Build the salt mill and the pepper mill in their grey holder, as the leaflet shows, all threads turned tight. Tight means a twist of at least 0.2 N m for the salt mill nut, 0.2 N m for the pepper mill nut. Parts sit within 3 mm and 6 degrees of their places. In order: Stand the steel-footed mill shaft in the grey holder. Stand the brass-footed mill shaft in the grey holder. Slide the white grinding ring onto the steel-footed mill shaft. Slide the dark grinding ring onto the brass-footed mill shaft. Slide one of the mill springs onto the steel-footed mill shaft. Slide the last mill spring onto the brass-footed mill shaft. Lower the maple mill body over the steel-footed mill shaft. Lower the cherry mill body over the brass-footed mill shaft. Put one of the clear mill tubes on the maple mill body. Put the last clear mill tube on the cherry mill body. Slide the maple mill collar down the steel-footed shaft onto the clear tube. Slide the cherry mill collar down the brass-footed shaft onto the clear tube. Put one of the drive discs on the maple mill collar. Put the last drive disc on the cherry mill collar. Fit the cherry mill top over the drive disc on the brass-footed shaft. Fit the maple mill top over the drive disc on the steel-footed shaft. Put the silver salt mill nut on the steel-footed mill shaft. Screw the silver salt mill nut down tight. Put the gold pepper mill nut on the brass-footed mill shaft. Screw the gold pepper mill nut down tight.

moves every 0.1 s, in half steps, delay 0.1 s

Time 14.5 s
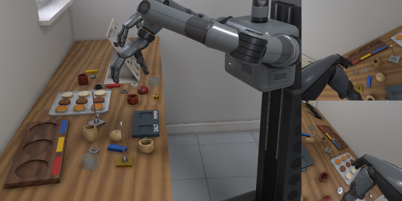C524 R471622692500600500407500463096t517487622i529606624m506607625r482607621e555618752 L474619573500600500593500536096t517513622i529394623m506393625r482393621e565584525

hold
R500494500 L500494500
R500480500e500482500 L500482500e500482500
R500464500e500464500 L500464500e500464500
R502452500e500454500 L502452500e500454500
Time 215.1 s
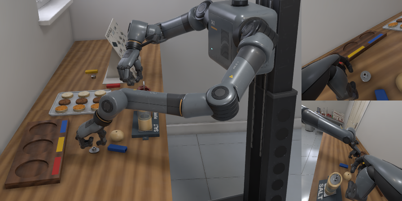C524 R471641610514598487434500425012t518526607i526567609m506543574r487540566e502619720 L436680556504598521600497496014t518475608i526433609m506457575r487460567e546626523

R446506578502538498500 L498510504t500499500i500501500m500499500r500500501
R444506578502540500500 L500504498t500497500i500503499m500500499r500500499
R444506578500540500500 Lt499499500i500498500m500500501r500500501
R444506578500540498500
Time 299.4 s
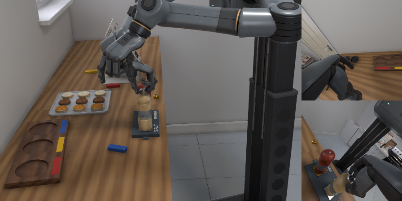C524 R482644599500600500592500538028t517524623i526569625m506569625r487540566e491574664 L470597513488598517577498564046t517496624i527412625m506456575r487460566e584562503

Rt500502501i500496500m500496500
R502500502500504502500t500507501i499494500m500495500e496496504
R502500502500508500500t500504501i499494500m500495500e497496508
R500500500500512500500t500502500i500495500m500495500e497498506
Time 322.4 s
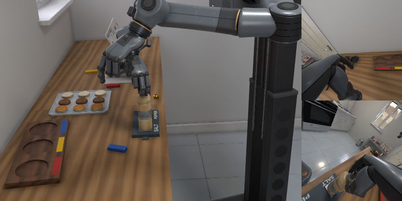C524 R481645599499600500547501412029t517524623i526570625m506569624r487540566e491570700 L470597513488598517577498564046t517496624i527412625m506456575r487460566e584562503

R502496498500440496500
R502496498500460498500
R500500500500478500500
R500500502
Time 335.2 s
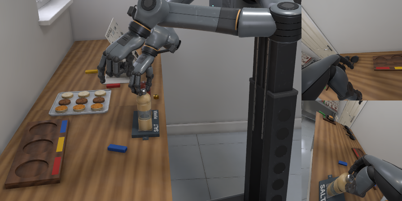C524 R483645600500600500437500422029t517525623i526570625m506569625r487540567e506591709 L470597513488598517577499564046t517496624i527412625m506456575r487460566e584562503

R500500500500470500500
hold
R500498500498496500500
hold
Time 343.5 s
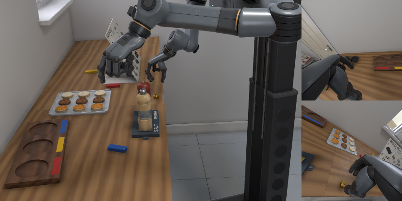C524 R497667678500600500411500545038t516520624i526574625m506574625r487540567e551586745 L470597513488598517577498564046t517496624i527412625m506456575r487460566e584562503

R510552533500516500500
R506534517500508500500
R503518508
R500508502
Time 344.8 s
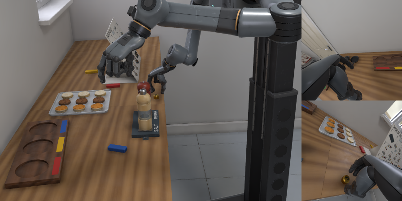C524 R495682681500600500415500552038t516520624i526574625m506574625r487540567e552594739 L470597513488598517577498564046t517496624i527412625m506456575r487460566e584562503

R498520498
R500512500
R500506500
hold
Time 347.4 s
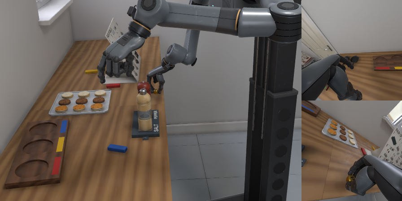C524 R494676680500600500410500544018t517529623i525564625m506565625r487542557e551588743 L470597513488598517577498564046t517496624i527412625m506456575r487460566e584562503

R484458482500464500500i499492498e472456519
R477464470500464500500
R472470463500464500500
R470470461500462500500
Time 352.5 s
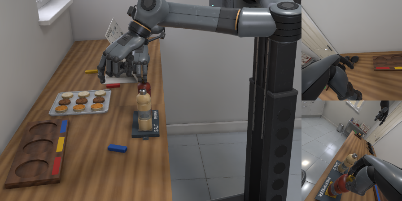C524 R483643629500600500480500402018t517529623i525563625m506564624r486543556e508561733 L470597513488598517577498564046t517496624i527412625m506456575r487460566e584562503

R500500500500550500500
R500500500500566500500
R500500500500580502500
R498500500500586502500
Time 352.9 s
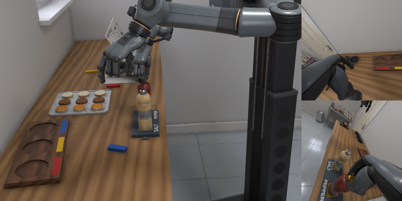C524 R483643629501600500439501421018t517529623i525563625m506564624r486543556e516574734 L470597513488598517577498564046t517496624i527412625m506456575r487460566e584562503

R498500500500588502500e521580470
R498500500500588502500
R498500500500588500500
R498500500500586500500
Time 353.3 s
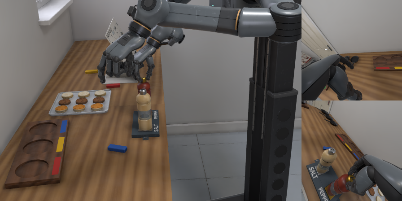C524 R483643629501600499403500474018t517529623i525563625m506564624r486543556e520592726 L470597513488598517577498564046t517496624i527412625m506456575r487460566e584562503

R500500500502576500500e504564429
R502500500502560500500
R500500500502542500500
R500500500502528500500
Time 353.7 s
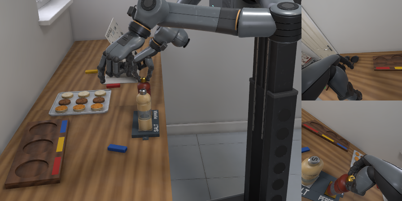C524 R482643629500600499402500520018t517529623i525563625m506564624r486543556e522603714 L470597513488598517577498564046t517496624i527412625m506456575r487460566e584562503

R502498500502514500500
hold
R500498502
R500496500
R500496500
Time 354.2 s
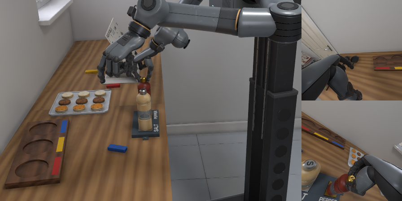C524 R482643629501600500403501526018t517529623i525563625m506564624r486543556e522604711 L470597513488598517577498564046t517496624i527412625m506456575r487460566e584562503

hold
hold
R502498502500498500500t500507499i500497499m500497499
R502496502500492500500t500499500i500499500m500499500
R502496502500476502500i500501500m500501500
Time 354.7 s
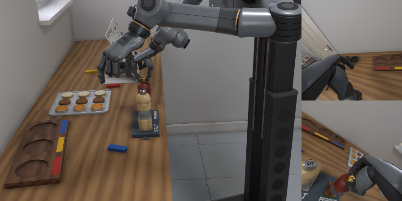C524 R483643629501600500403501523019t517528624i525563625m506565625r486543556e522604712 L470597513488598517577498564046t517496624i527412625m506456575r487460566e584562503

R500498502500458502500t500499500i500502500m500502500e489464545
R500498502500428500500t500499500i500502500m500503500
R498500502500404498500t500498500i500503500m500503500
R498502502500392498500t500497500e487400582
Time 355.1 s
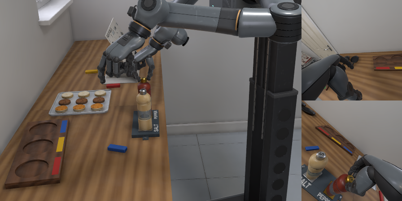C524 R483643629500600501404500474025t517526624i525566625m506568625r486543556e519592725 L470597513488598517577498564046t517496624i527412625m506456575r487460566e584562503

R500500500498390498500
R502500500498390498500t500499500i500502500r500499503
R502502498500390498500r500498506
R500500498500406498500r500498508e449402495
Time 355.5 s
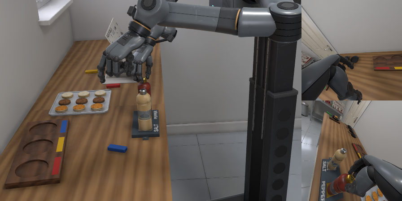C524 R483643629500600502453501412028t517524624i525569625m506568625r487541559e513571734 L470597513488598517577499564046t517496624i527412625m506456575r487460566e584562503

R498498500498422498500
R498500500498428498500r500500504
R500500502500430498500r500500503
R500498500500430498500
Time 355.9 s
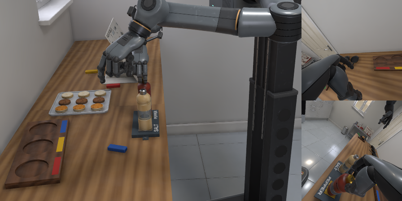C524 R482643629499600500506501400029t517524624i526569625m506569625r487540566e503554729 L470597513488598517577499564046t517496624i527412625m506456575r487460566e584562503

R502498500502424498500e467502459
R504498498502410496500
R504498498500398496500
R502496498498392496500
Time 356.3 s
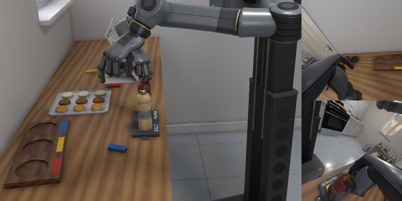C524 R482643629499600500565501424029t517524624i526569625m506569625r487540567e496557719 L470597513488598517577499564046t517496624i527412625m506456575r487460566e584562503

R502498498500390496500e461524416
R502500498502388498500
R502498498502394500500
R502498500502410500500e478502428
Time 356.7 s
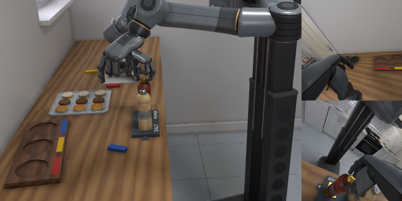C524 R482643629500600499600500493029t517524624i526569625m506569625r487540567e489562702 L469597513488598517577498564046t517496624i527412625m506456575r487460566e584562503

R502500500502426498500
R502500500502448500500
R500500502500468500500
hold
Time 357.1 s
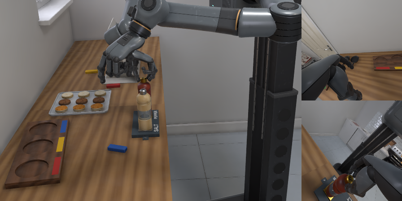C524 R483643629500600500594500534029t517524624i526569625m506569625r487540567e487562693 L470597513488598517577498564046t517496624i527412625m506456575r487460566e584562503

R500500500500496500500
hold
hold
R498500500502502500500t500505500i500495500m500496500
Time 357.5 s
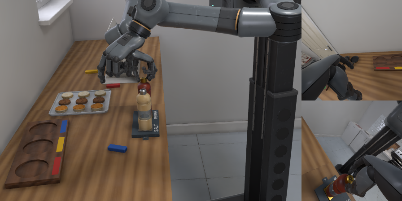C524 R483643629500600500593500536029t517524624i526569625m506569625r487540567e487562693 L470597513488598517577498564046t517496624i527412625m506456575r487460566e584562503

R496500500500504500500t500506500i499494500m500495500
R496500500500508500500t500506500i499494500m500494500
R498500500500512500500t500501500i500498500m500498500
R500500500500524500500t501513496i499492497m500494497r500500499
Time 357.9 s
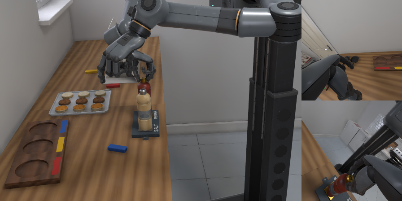C524 R482643629500600500595500531020t517528624i525565626m506564625r487540567e487562693 L470597513488598517577498564046t517496624i527412625m506456575r487460566e584562503

R500500502500542500500t503523492i499487495m500490495r500500497
R500500502500572500500e512494551
R500500502500596500500t504522492r500500497
R502500502500608502500t504526490i499485495m500489495r500500497
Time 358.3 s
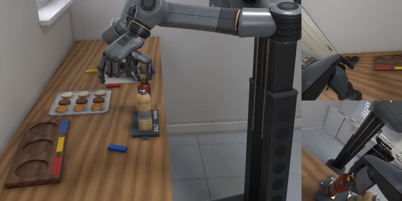C524 R482643629500600501598500481017t516530623i525564625m506563624r487540564e489561703 L469597513488598517577498564046t517496624i527412625m506456575r487460566e584562503

R502500502500610502500t505530488i499483494m500487494r500500497e533482587
R502500502500608500500t505533485i498481493m500486493r500500497
R500500502500606500500t505532486r500500497
R500502502500594502500t505531487m500486494e534468559
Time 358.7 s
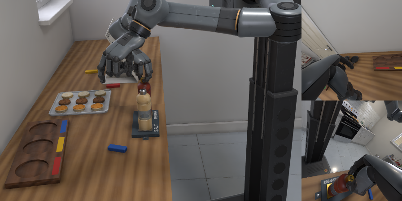C524 R482643630500600501554501416016t516531623i525564625m506563624r487540560e497557721 L470597513488598517577498564046t517496624i527412625m506456575r487460566e584562503

R500502502500580502500t505530487i499482493m500487494r500501498
R500502502500572502500t505529488i499483494r500501498
R500502500498570502500t505527489m500488495
R502502500498568502500r500501499e549554543
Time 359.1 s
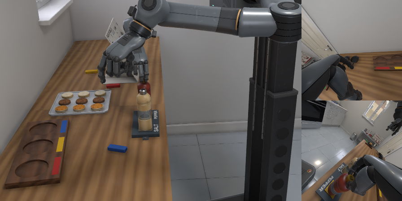C524 R482643629500600501501501400016t516531623i525564624m506562624r487541557e503554729 L470597513488598517577498564046t517496624i527412625m506456575r487460566e584562503

R502502500500574502500t505526490i499484495m500489496
R500502500500584502500r500501499
R500500500500594502500
R500500500500604502500
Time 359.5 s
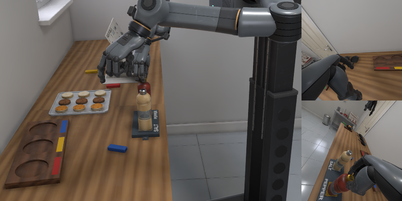C524 R483643630501600501444501417017t516530623i525565625m506562624r486542556e514572735 L470597513488598517577498564046t517496624i527412625m506456575r487460566e584562503

R498500500500608502500t504524491i499485495m500490496
R498500500500610502500
R500500500502608502500t504523491m500491496e516602424
R502500500502594502500t504523492
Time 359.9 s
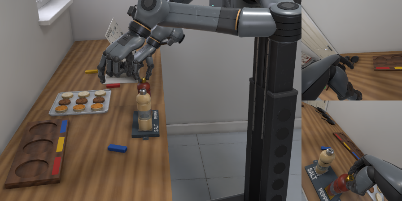C524 R483643629501600499402501482017t517530623i525564625m506562624r486542556e521594724 L470597513488598517577499564046t517496624i527412625m506456575r487460566e584562503

R502500500502574502500
R502498500502552500500t504524491
R502498502502534500500e500522464
R500498502502516500500t503517495i499489497m500494498
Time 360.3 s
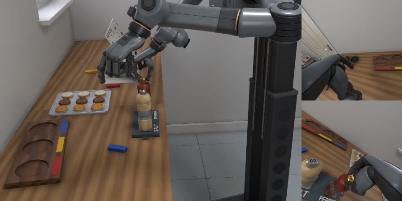C524 R483643629500600499403500524017t517530623i525564625m506562624r486542556e522604712 L470597513488598517577498564046t517496624i527412625m506456575r487460566e584562503

hold
Rt503518494
hold
Rt502513496i499492497m500496498
R502500500500498500500t501504499i500498499m500499499
R502500500500490500500t500499500i500501500m500501500
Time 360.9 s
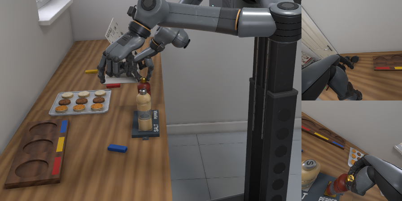C524 R483643629500600500403500525018t517529623i525565625m506563624r486542556e522604712 L470597513488598517577498564046t517496624i527412625m506456575r487460566e584562503

R500498502500474500500t500499500i500501500m500501500
R500498502500456500500t500498500i500502500m500502500
R498500502500426500500t500498500i500502500m500503500
R498500500500402500500t500496500i500504500m500504500e485412586
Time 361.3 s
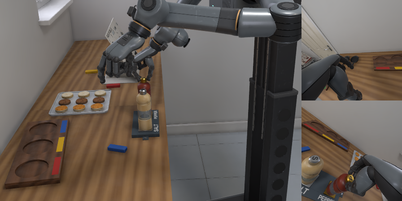C524 R483643629500600501400500500023t517527623i525567625m506565624r486542556e521597721 L470597513488598517577498564046t517496624i527412625m506456575r487460566e584562503

R500500502498392500500i500503500
R500500502498390498500i500501500r500499502
R500502500500388498500t499500500m500501500r500499505e468392540
R500500498500392498500t500501500r500498506
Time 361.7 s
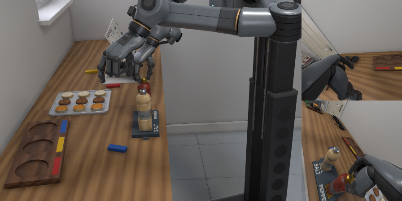C524 R483643630500600501430501428029t517524623i526570625m506568624r487542557e516575734 L470597513488598517577499564046t517496624i527412625m506456575r487460566e584562503

R498500498498406498500r500498506
R498498500498422498500r500499505
R498498500500428498500r500500504
R498500502500430498500
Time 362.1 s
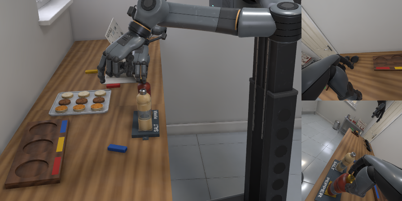C524 R482643630499600501489501401028t517525623i526570625m506568624r487540565e505557731 L470597513488598517577498564046t517496624i527412625m506456575r487460566e584562503

R500500500500430498500
R502498498502422498500e467506459
R502498496502406496500
R504498498500396496500
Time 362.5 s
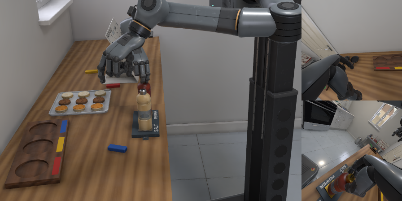C524 R482643630499600501544501410028t517525623i526570625m506569624r487540566e497556721 L470597513488598517577499564046t517496624i527412625m506456575r487460566e584562503

R502496496500392496500
R502498498500390498500e461522414
R502498498500388498500
R500498498502396498500
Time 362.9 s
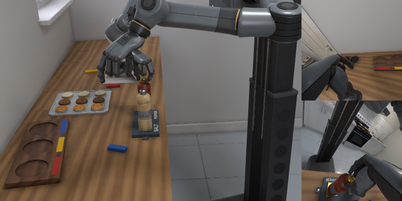C524 R482643630499600499595500469028t517525623i526570625m506569624r487540566e490561705 L469597513488598517577499564046t517496624i527412625m506456575r487460566e584562503

R502498498502412500500e478502426
R502500500502432500500
R500500500502452500500
R502500500502472500500
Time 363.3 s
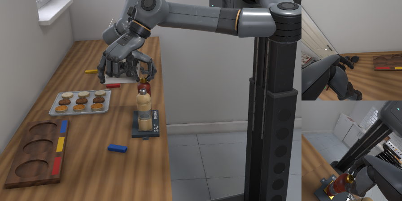C524 R482643629500600500596500528028t517525623i526570625m506569624r487540566e487562693 L470597513488598517577498564046t517496624i527412625m506456575r487460566e584562503

hold
hold
R500500502500500500500
hold
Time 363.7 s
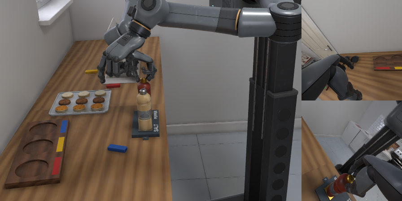C524 R482643629500600500593500536028t517525623i526570625m506569624r487540566e487562692 L470597513488598517577498564046t517496624i527412625m506456575r487460566e584562503

R500500500
Rt500505500i499494500m500496500
R500500500500502500500
R498500502500506500500i499494499m500496500
R498500502500508500500t500499500i500499499m500496500
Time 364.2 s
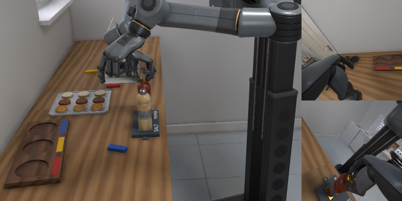C524 R482643629500600500594500534021t517528624i525566625m506565624r487540566e487562693 L470597513488598517577498564046t517496624i527412625m506456575r487460566e584562503

R500500500500516500500t500504499i500496499m500499500
R500500500500530500500t502519494i499490497m500493497r500500498
R500500500500554500500t503527491i499486496m500490495r500500497
R500500502500582502500t504524492m500489495e514492559
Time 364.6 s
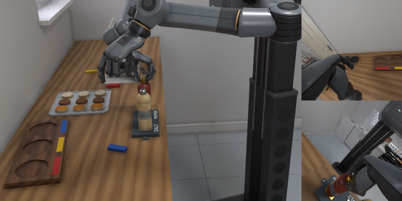C524 R482643629500600500599500511018t516530623i525564625m506564624r487540565e488563697 L470597513488598517577498564046t517496624i527412625m506456575r487460566e584562503

R500500502500602502500i499486496r500500497
R502500502500608500500t505526490i499484495m500488495r500500497
R502500502500608500500t505530488i499483494m500486494e535480585
R500500502500610502500t505533485i498481493m500485493r500500497
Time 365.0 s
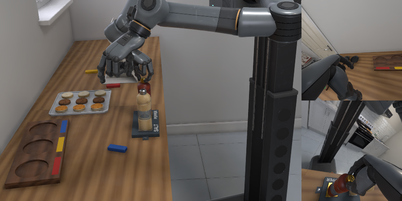C524 R482643630500600501578501438017t516530623i525564625m506563624r487540561e494560714 L470597513488598517577498564046t517496624i527412625m506456575r487460566e584562503

R500502502500604502500
R502502502498588502500t506532486r500501497e534472555
R500502502498576502500t506531487i499482494m500486494
R498502502500572500500t506530488
